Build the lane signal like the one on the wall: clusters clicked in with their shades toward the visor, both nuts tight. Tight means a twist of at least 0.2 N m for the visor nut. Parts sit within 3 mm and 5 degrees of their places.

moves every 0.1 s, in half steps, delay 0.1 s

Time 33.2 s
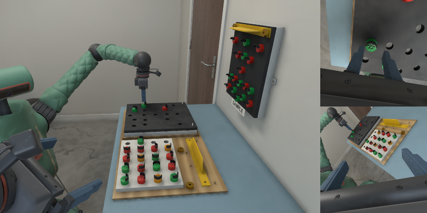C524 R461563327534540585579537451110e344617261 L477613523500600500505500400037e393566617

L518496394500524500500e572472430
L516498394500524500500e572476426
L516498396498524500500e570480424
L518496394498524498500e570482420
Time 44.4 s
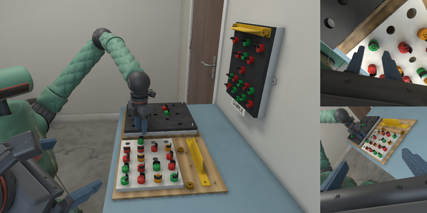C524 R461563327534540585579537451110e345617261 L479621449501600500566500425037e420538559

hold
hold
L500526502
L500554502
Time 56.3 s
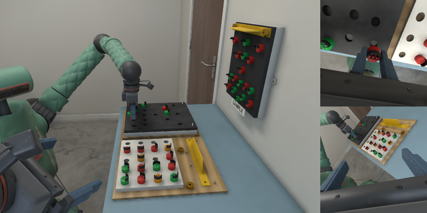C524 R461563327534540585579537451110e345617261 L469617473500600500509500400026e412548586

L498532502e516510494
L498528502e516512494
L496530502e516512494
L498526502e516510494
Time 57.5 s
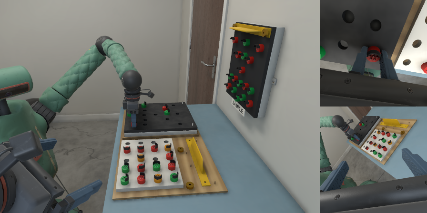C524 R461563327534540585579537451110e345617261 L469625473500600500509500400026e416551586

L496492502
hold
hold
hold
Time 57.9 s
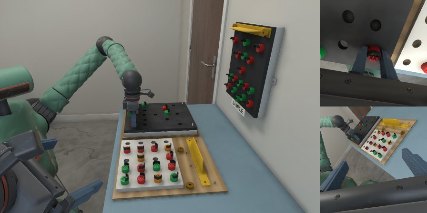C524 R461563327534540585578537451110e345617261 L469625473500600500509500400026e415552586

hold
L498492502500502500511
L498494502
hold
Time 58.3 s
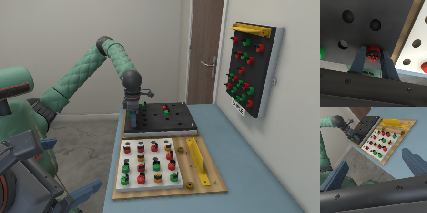C524 R461563327534540585579537451110e344617261 L469624473501600500508500400037e415552586

L498498502
hold
L498490502
L498456502e492484490
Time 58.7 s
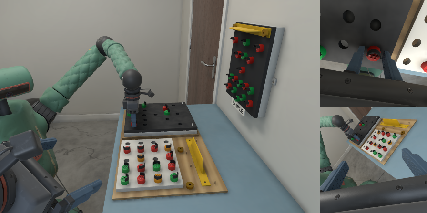C524 R461563327534540585579537451110e344617261 L469624473500600500508500400037e415552586

L498426494e488474482
L496436460500498500500e508472454
L498464422e532474424
L502488398500498500500e546476404
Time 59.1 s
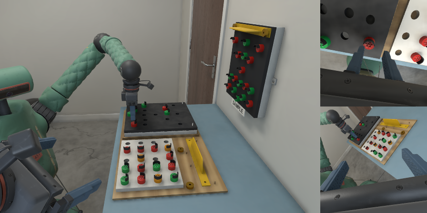C524 R460563327534540585579537451110e344617261 L469613468500600500509500400037e413547583

L502496390e548478398
L500498392500498500500e544482398
L498498392498496500500e542486396
L498498392e540490396
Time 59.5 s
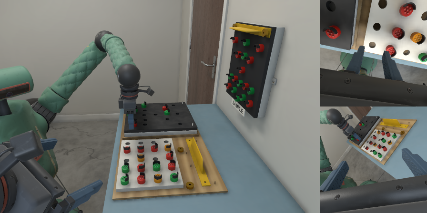C524 R461563327534540585579537451110e345617261 L469612445500600501511501401037e421542564

L500498394e536494396
L500498392500498498500e534498390
L500496392e530500390
L500496392e528502390
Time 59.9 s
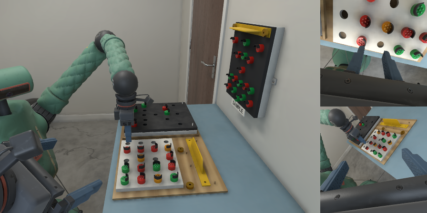C524 R461563327534540585579537451110e345617261 L470612422500600500512500401037e427539543

L500498396498498500500e526506392
L500506394498496500500e524512388
L500516400e522518392
L498538420
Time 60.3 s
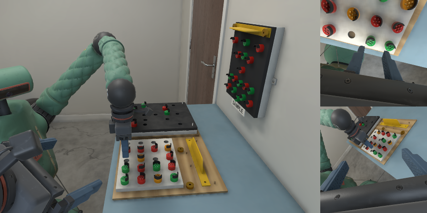C524 R461563327534540585579537451110e345617261 L470613399500600500514500401037e431539522

L498552446
L500538476498498498500
hold
hold
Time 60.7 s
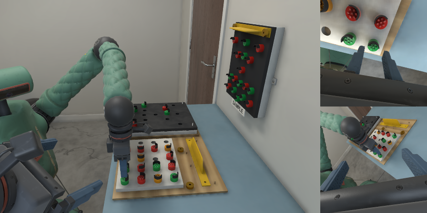C524 R461563327534540585578537451110e345617261 L470622389500600500515500401037e434543510

L496496502500500500500
L498502502
L498528502500506500500
L498552502500510500500e524528486
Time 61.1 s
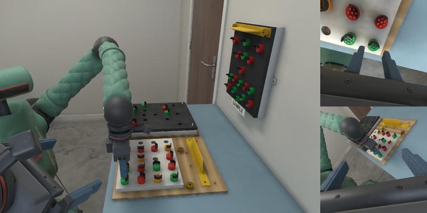C524 R461563327534540585579537451110e345617261 L470622389500600500515500401037e434543509

L498554502500508500500e522526484
L498536502500504500500e514518484
L496516502
hold
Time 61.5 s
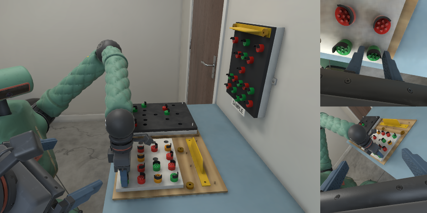C524 R461563327534540585579537451110e345617261 L470632390500600500510500400037e437546509

hold
hold
L500498502500500500477
hold
hold
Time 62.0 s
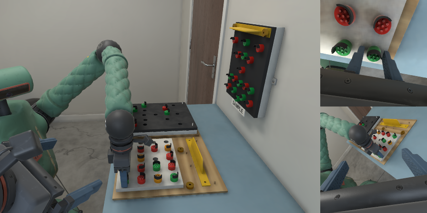C524 R461563327534540585579537451110e345617261 L470633390500600500510500400037e438547509

hold
L496490502
L498456502
L500420504
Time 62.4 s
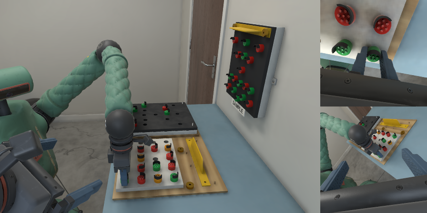C524 R461563327534540585579537451110e345617261 L470631390500600500510500400026e437547509

L504404520e484480512
L510414542e484480526
L522438566e492490546
L532464584e500502560
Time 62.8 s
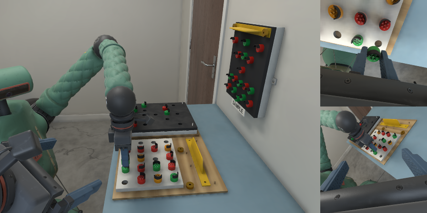C524 R461563327534540585579537451110e345617261 L472614395500600500510500400026e434542514

L536482594e502508568
L534490598e502512570
L528496600e500512572
L524498600e498512572
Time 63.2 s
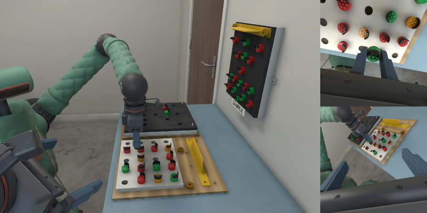C524 R461563327534540585579537451110e345617261 L479611415500600500510500400026e432542530

L518496602e494512574
L514496602e490514576
L508498604e486514578
L502498604e482514576
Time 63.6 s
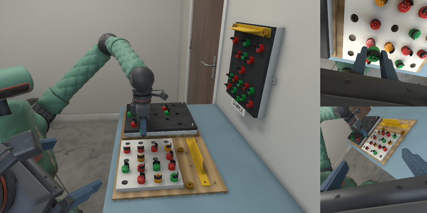C524 R461563327534540585579537451110e344617261 L484611436500600500510500400026e430543548

L496496604e478514578
L492496606e474516580
L490498602e472516576
L490500600e470518574
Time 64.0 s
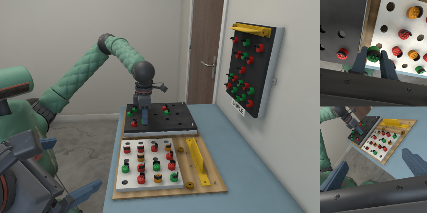C524 R461563327534540585579537451110e344617261 L483611457500600500510500400026e424546567

L490506594e472520568
L490510580e480522556
L494508546e492514530
L496502516
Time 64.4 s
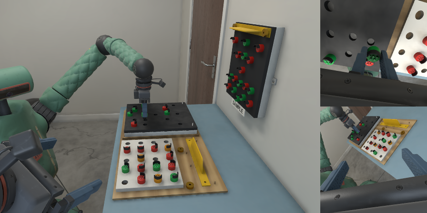C524 R461563327534540585579537451110e344617261 L482613475500600500510500400026e416549583

hold
hold
L500526502500502500500
L500554502500506500500
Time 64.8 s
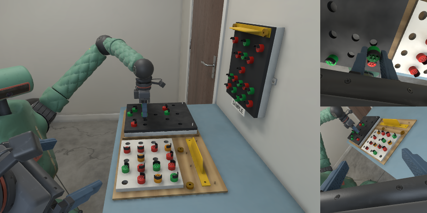C524 R461563327534540585579537451110e344617261 L482613476500600500510500400026e416550584

L502556502e522522498
L498534502e514510496
L496524500498500498500e512508496
L498530502
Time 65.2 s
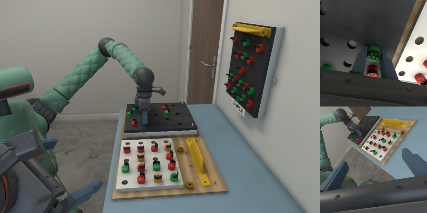C524 R461563327534540585579537451110e344617261 L482623476500600500507500400026e418553585

L498528502
L498528502
L498530502
hold
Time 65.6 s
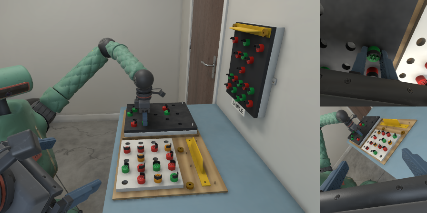C524 R461563327534540585579537451110e344617261 L482625476501600500507500400026e419554585

hold
hold
L498514502
L498502502
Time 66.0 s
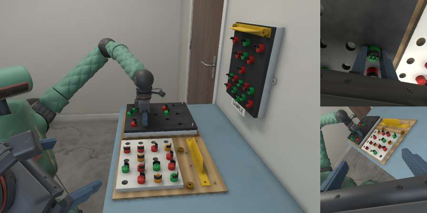C524 R461563327534540585579537451110e345617261 L482625476501600500507500400026e419554585

L498496502
L498492502500500500500
hold
hold
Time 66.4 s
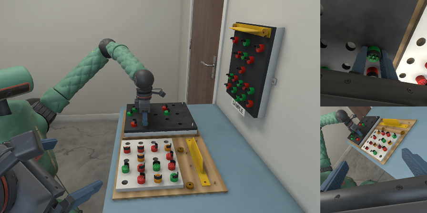C524 R461563327534540585578537451110e345617261 L482625476500600500507500400026e419555585

hold
hold
L498492500500500500511
L498494500
Le504496488
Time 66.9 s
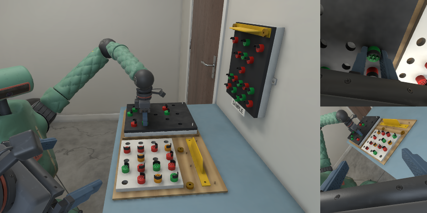C524 R461563327534540585579537451110e344617261 L482625476500600500507500400034e419555585

L498498502
L498496502
L498490502
L498456502
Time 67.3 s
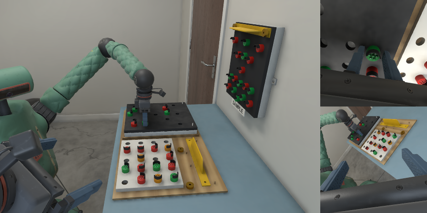C524 R461563327534540585579537451110e344617261 L482624476500600500507500400037e419554585

L498424496500498500500e494478482
L498432460500492500500e506466452
L498466420500484500500e528466420
L502490394500478500500e540470402
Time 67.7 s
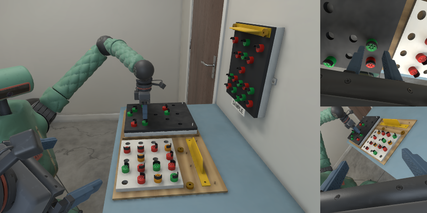C524 R461563328534540585579537451110e344617261 L482613473500600500510500400037e417549581

L504496392500476500500e540474398
L502498394500478500500e536478396
L500498392498478498500e534480392
L500498390498478498500e530484390
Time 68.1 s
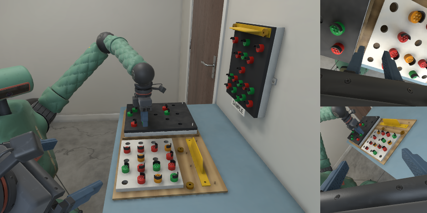C524 R461563327534540585579537451110e344617261 L483612450500600500525500403037e424543562

L500496390498476500500e528488388
L502498390500476500500e526492384
L502498392500478498500e524494386
L500498390498478498500e520498384
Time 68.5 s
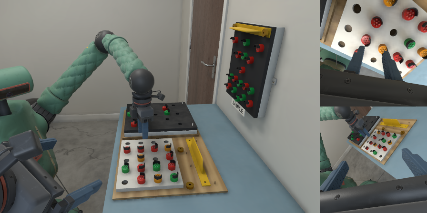C524 R461563327534540585579537451110e345617261 L483612427500600500541500409037e428539540

L500496392498478500500e518502386
L502504392498476500500e516510382
L502514398500478500500e516516386
L500538418500480498500e518522404
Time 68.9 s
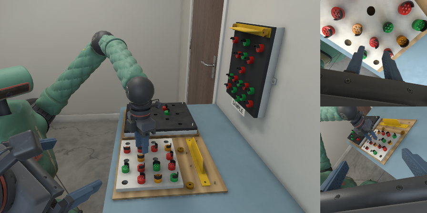C524 R461563327534540585579537451110e345617261 L484612404500600500556500417037e430538518

L500552446498482498500e518524432
L498540476498488498500
L498512494
hold
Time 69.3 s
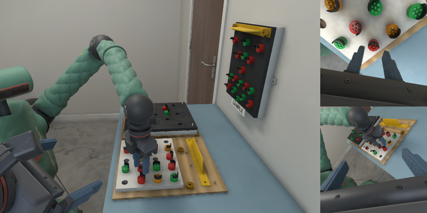C524 R461563327534540585578537451110e345618261 L484621391500600500566500425037e432541504

hold
L498528502
L498554502
L498558502
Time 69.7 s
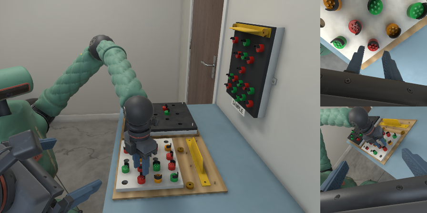C524 R461563327534540585579537451110e345618261 L484623391501600500566499425037e432541504

L500536502e516518484
L498516502e510512484
Le508510486
hold
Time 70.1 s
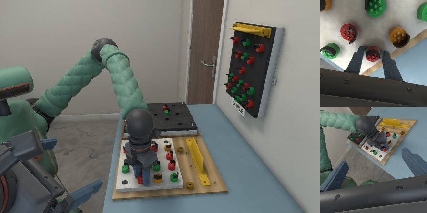C524 R461563327534540585579537451110e345617261 L484633391501600500566500425037e435544503

hold
L498496502500500500477
hold
hold
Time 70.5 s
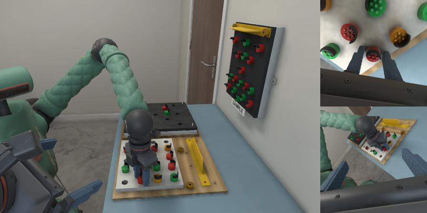C524 R461563327534540585579537451110e345617261 L484633391501600500566500425028e435544504

hold
L498490502
L498456502
L498420506500502500500e488488498
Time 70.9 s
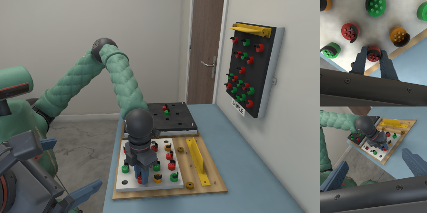C524 R461563327534540585579537451110e345617261 L484631391500600500566500425026e434544504

L500402526500508500500e484482516
L502410552500514500500e488484538
L504438582500516500500e496492566
L506464604500516500500e500498582
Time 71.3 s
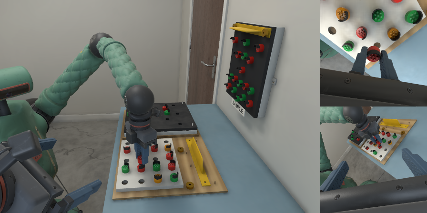C524 R461563327534540585579537451110e345617261 L484613398501600500560499420026e430539510

L508484616500516502500e500506590
L508492618500518502500e500510592
L508496616500518500500e498514592
L506498616502518500500e496516592
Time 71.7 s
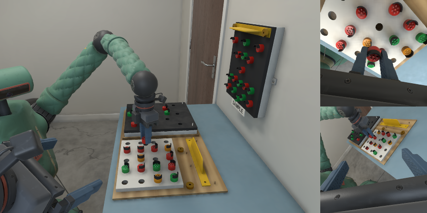C524 R461563327534540585579537451110e345617261 L487611421500600499550499413026e429538531

L506498616502516500500e494520590
L506496616500516500500e492522588
L508496616500516500500e488524588
L508498618500518500500e486526588
